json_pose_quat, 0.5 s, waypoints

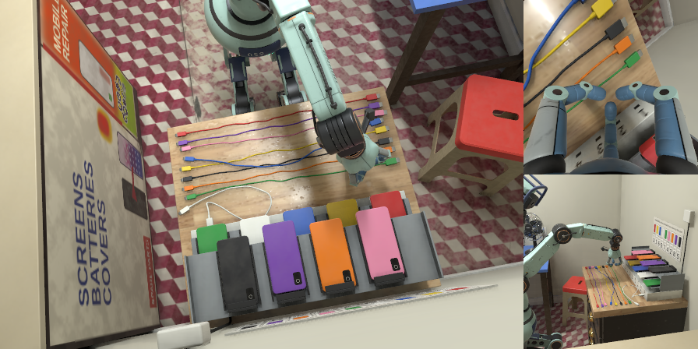R 591 192 44, 4 35 -94, 89 41 19, 17, tips 0 -16 132, 14 8 133, -14 8 133. Base. Camera 867 -41 1054, -28 -2 -96, 17 98 -7
{"arm": {"position": [0.591, 0.192, 0.044], "rotation": [0.075, -0.517, -0.837, -0.161], "gripper": 0.017, "thumb": [0.000, -0.016, 0.132], "index": [0.014, 0.008, 0.133], "middle": [-0.014, 0.008, 0.133]}, "base": [0.000, 0.000, 0.000]}

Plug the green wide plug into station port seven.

{"arm": {"position": [0.590, 0.241, 0.041], "rotation": [0.085, -0.450, -0.878, -0.137], "index": [0.014, 0.008, 0.132]}}
